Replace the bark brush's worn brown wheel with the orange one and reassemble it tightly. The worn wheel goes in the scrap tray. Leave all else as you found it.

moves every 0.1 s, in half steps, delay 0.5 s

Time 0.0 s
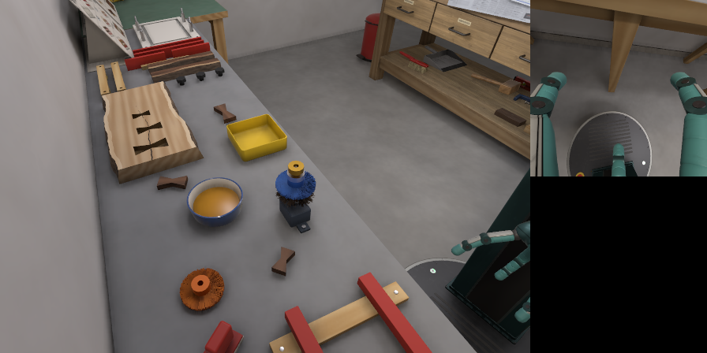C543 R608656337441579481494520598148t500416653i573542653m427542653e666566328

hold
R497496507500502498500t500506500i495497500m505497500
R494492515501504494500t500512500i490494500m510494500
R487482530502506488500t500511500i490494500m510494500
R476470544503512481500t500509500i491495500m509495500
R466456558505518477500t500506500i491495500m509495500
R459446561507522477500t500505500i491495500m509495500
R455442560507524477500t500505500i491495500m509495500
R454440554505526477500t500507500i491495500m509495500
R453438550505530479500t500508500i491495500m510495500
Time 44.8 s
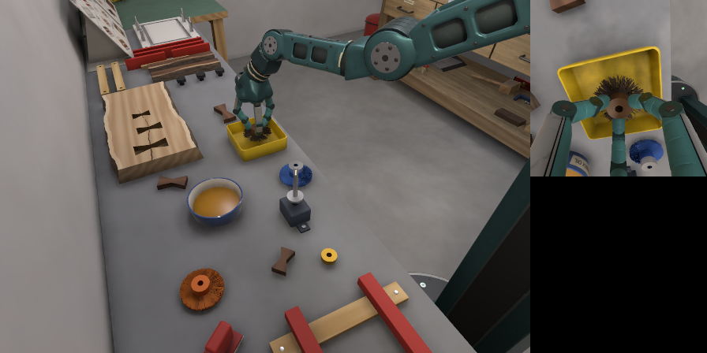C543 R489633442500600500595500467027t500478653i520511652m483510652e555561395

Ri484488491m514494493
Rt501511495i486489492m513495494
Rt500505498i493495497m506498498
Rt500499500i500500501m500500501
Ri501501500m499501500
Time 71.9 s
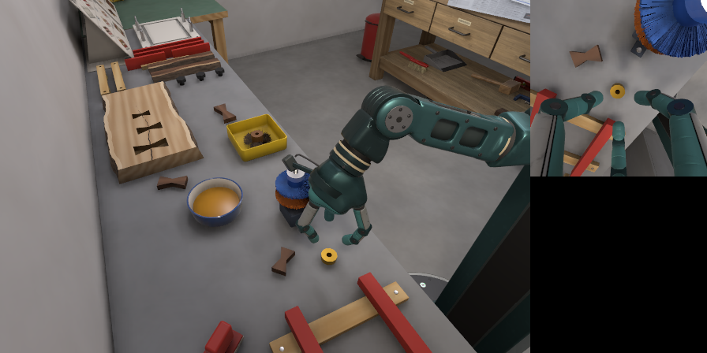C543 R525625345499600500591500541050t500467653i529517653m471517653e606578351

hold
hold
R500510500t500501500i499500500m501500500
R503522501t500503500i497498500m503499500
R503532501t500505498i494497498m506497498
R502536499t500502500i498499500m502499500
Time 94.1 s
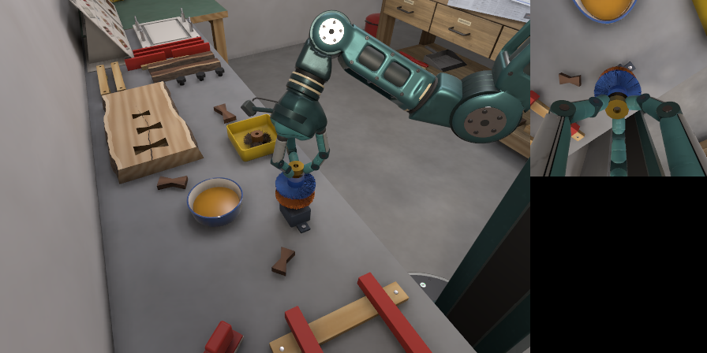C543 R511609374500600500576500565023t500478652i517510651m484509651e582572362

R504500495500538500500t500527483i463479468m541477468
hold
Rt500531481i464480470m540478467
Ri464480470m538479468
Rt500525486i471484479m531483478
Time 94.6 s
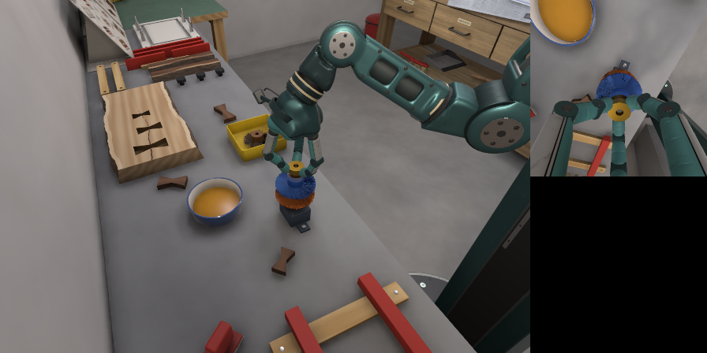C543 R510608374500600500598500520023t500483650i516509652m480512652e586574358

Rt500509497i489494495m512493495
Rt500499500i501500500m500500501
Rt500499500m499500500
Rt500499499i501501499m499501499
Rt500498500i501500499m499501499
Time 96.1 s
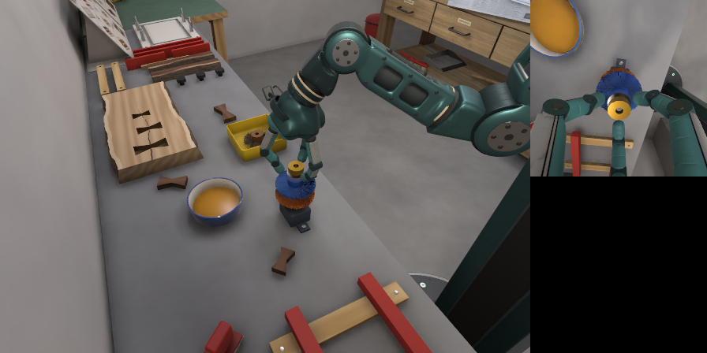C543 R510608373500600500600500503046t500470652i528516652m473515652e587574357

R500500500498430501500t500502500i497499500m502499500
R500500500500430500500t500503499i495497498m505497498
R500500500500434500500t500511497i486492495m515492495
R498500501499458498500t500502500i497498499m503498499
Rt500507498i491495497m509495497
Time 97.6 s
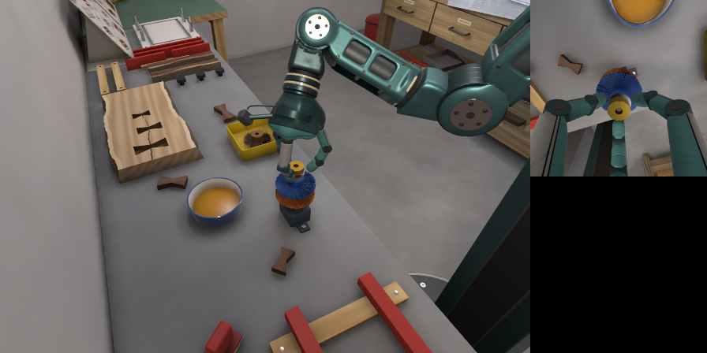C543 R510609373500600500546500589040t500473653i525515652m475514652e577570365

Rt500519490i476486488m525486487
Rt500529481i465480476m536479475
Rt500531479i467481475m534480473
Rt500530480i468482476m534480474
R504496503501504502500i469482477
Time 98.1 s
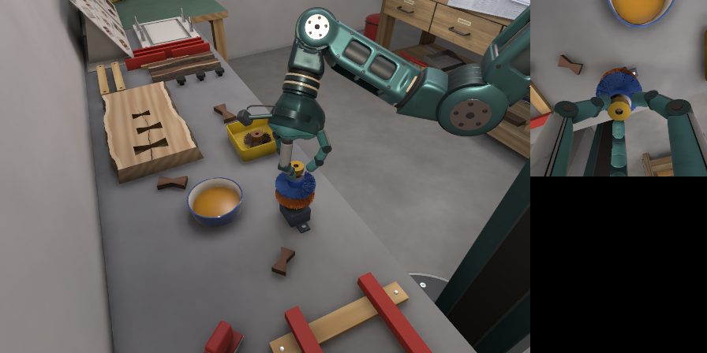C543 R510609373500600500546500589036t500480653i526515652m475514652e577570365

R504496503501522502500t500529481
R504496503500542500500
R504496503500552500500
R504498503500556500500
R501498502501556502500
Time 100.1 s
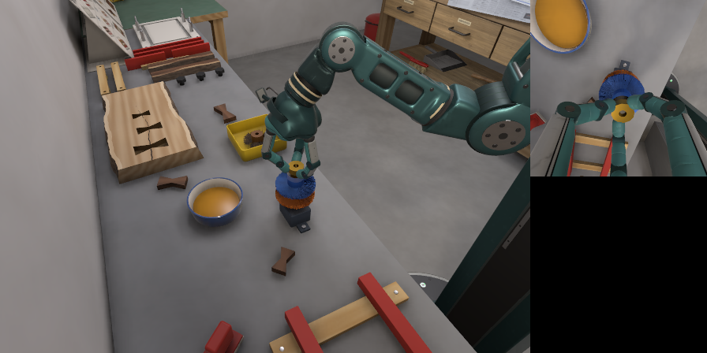C543 R509609373500600500599500513022t500487649i519511650m480512650e586574358

Rt500494500i504502500m495503500
Rt500490500i507504501m495503501
Rt500488502i506503502m496502502
Rt500492502i503501502
R500500500500496500500t500495501i502501501m498501501
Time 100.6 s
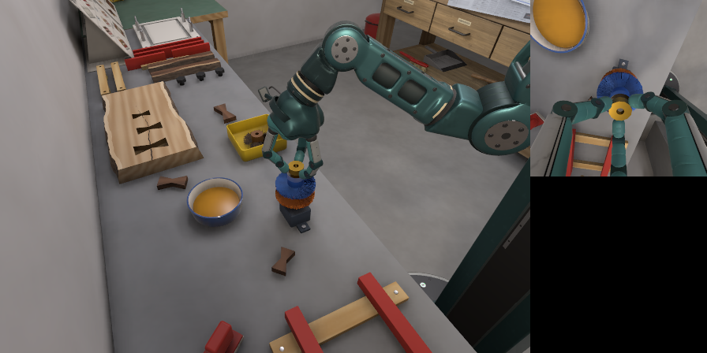C543 R510608373500600500599500512029t500481651i521512651m478513651e587574358

R500500500500472500500
R500500500500448500500t500499500
R500500500500436500500m499501500
R500500500500432500500
R498500501500432500500
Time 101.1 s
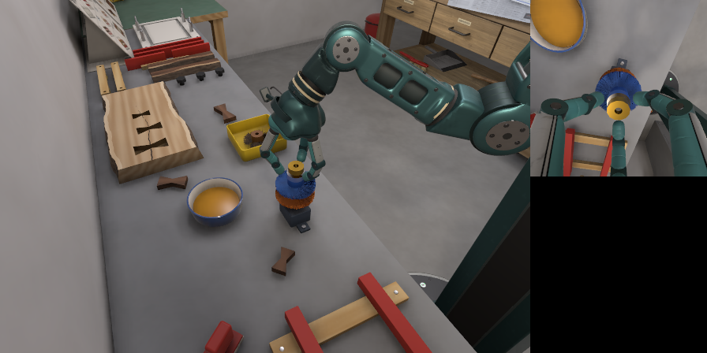C543 R511609373500600500599500513047t500468652i527516653m473516652e587574358

R500500500500434500500t500502500i498499500m502499500
R500498500499434498500t500503500i495497499m505497499
R500498500499438498500t500511497i485491495m514492495
R498500501498462501500t500502499i497498499m503498499
R500500500498486501500t500499501i503502501m497502501
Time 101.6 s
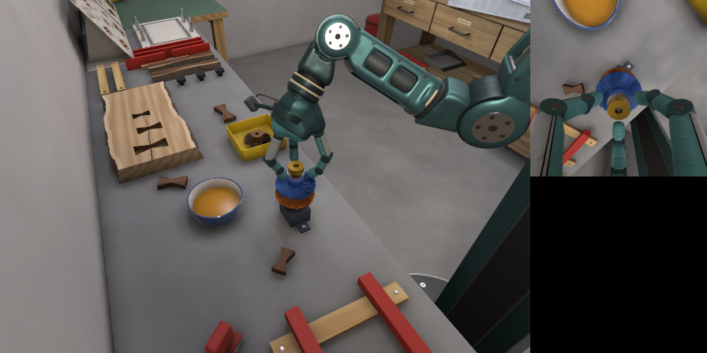C543 R511609373500600501580500559049t500467652i528516653m471516652e584573361

Ri507504502m493504503
hold
Rt500502500i498499501m501499501
Rt500506500m504498500
Ri496498500m505497500
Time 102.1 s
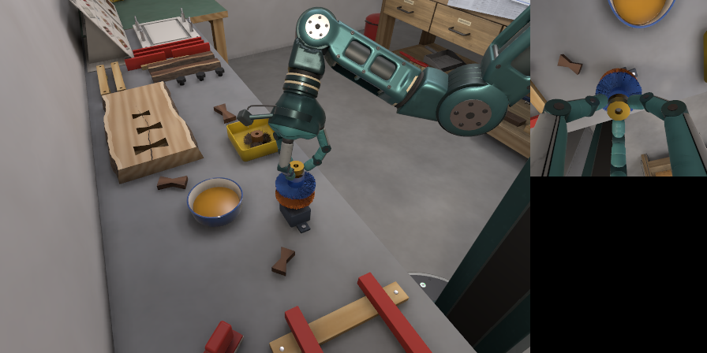C543 R510609374499600500544500590033t500473651i520512651m479512650e577570365

Rt500505500i495497500m505497500
Rt500505500i495497500m504497500
R500500500t500505500i495497500m505497500
Rt500505500i499499500m505497500
Rt500501499i498499499m501499499
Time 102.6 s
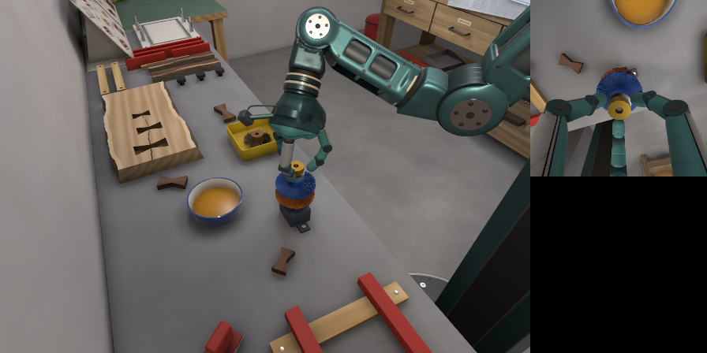C543 R511608373500600500544500590037t500474653i524514653m476514653e577570365

Rt500514494i482490491m516491491
Rt500523487i470483480m528484481
R500500500500504500500t500525486i468482478m530483479
R500500500500522500500i470483479
R502498499502542499500t500526485i467481476m533481476
R502498499500552500500t500529483i464479472m536479472
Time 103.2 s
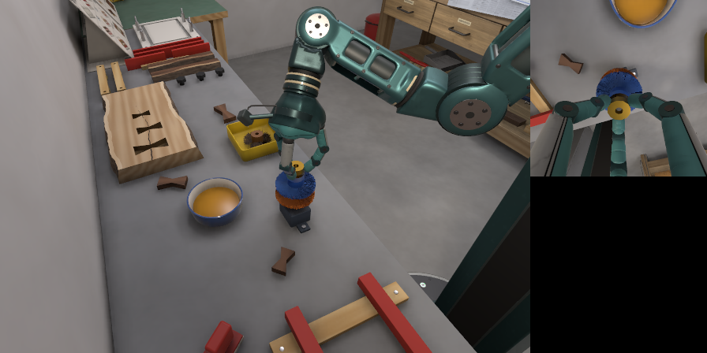C543 R510608373500600500544500590028t500479653i520512653m481511653e577570365

R500500500500556500500t500532479i461478467m538478467
R497500499500556500500t500534478i462478468m537479468
R496498497501558502500i463479469m536479469
R496500502503558501500i462478468m536479470
R500498504500558500500t500531480i460476467m535480471
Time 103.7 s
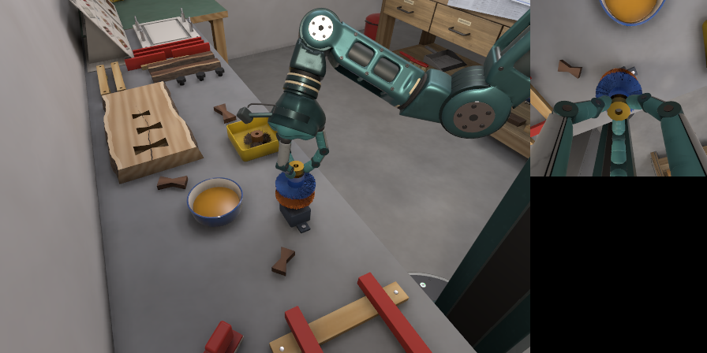C543 R510609374500600500557500582024t500480652i518510652m482510652e579571364

R502498508500560500500
R504498507500556500500t500529482i458475466
R505500502500538500500t500528482m539478468
R505500497500518500500
R506500494i463479469m542476467
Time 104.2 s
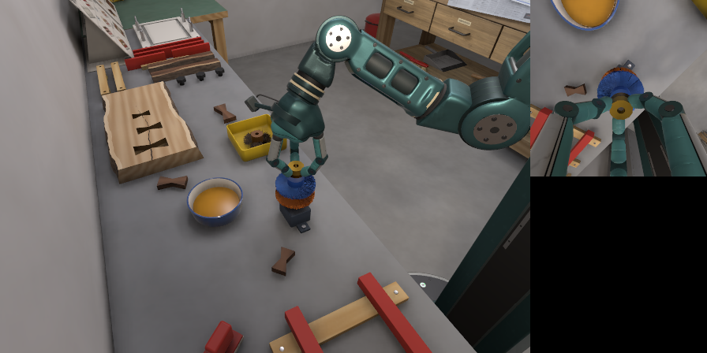C543 R510609372500600500588500547022t500483651i520512652m484509651e584573360

hold
Rt500522488i470483479m534481478
Rt500508497i489494495m513493495
Rt500499500i501500500m500500501
Rt500499500m499500500
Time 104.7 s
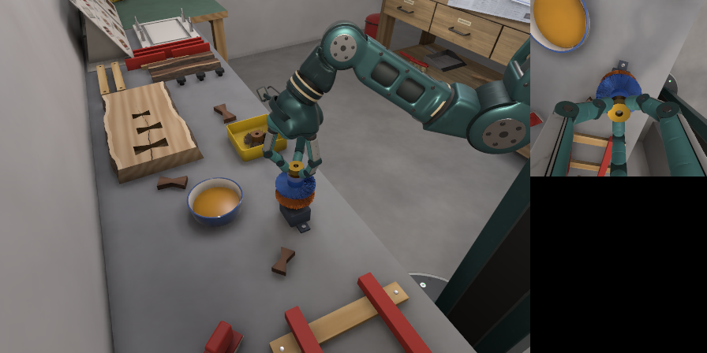C543 R510608374500600500599500515023t500483650i516509652m479512652e586574358

Rt500499499i501500499m498501500
Rt500500499i500500499m498501500
Rt500495499i505503499m495503500
Rt500489501i509505500m493504500
Rt500488501i510505500m495503500
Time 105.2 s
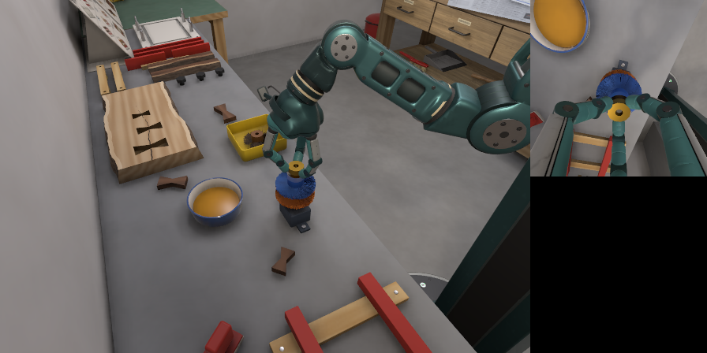C543 R510608374500600500599500514026t500481652i518510653m479512653e587574358

Rt500493501i505503500
hold
hold
hold
hold
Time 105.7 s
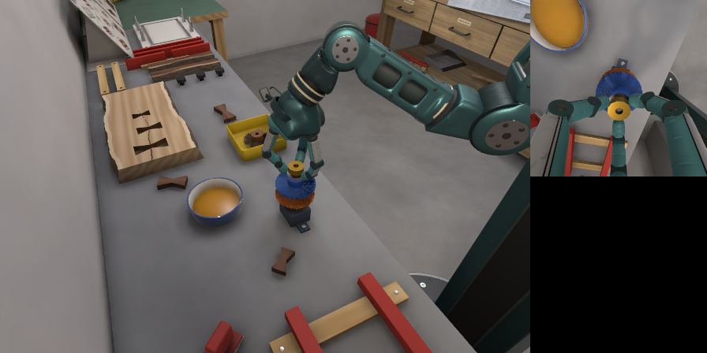C543 R510609373500600500599500512042t500472651i525515652m473516653e587574358

hold
R500490500t500494500i505503500m495503499
R502478499t500488500i510506500m490506499
R504460500501498502500t500483500i514508500m486508499
R512448498501496506500t500484500i514508500m486508500
R528444494503494514500
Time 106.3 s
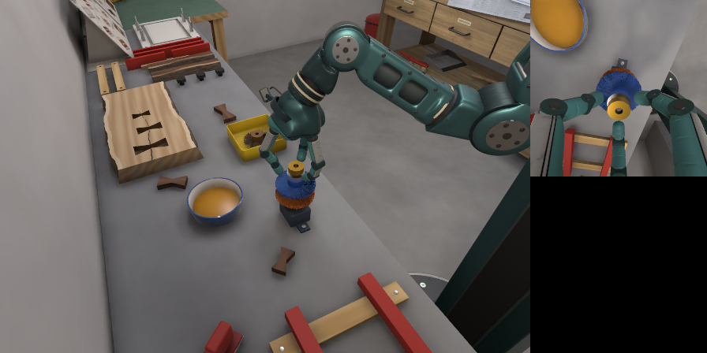C543 R510609373500600500599500512049t500468652i529516652m472516653e587574358

R544448489505490522500
R552450487508486527500
R554452486508484527500
R549458489509486525500
R538466491509490520500
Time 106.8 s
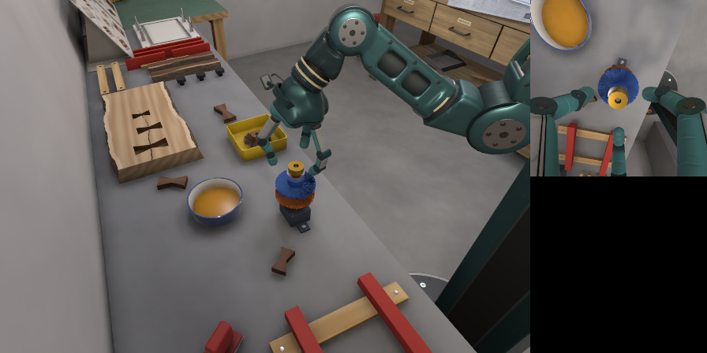C543 R512599373496600501599504514083t500449652i543525652m457525652e588575357

R526476493505492513500
R514486497504494507500
R506494499
R502500499500500500500
hold
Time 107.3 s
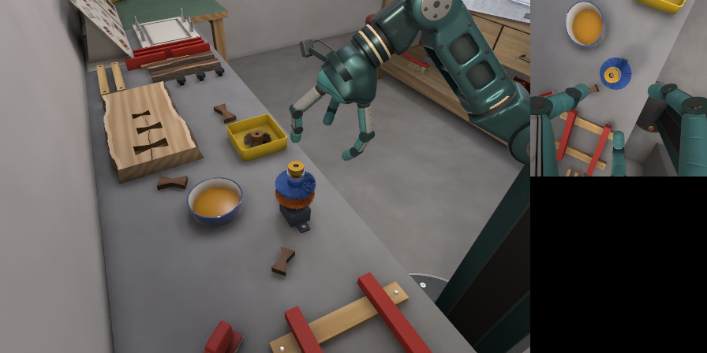C543 R524587370474596506594524526090t500447652i546527652m454526652e603577353

R500500500
hold
hold
hold
hold
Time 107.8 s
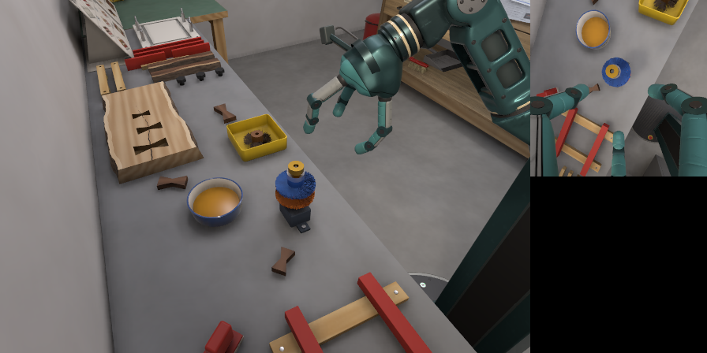C543 R527583369467594508590529531090t500446652i546527652m454526652e609578351

hold
hold
hold
hold
hold
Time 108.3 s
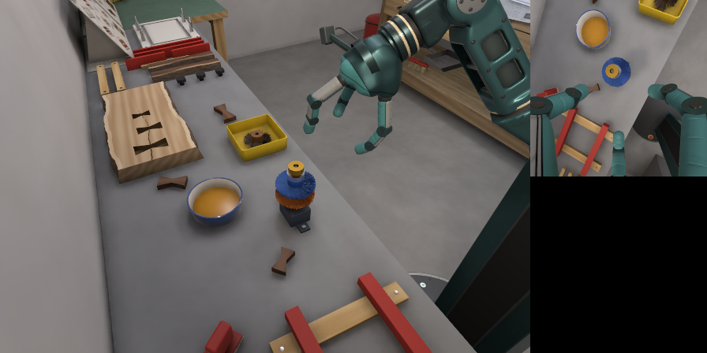C543 R528583369467594508591529531090t500446652i546527652m454526652e609578351

hold
hold
hold
hold
hold
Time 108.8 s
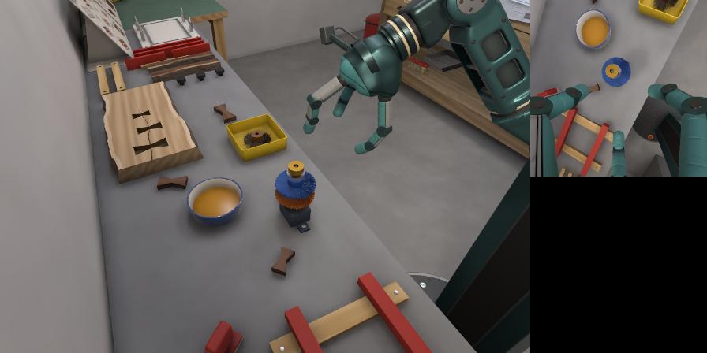C543 R528583369467594508591529531090t500446652i546527652m454526652e609578351

done
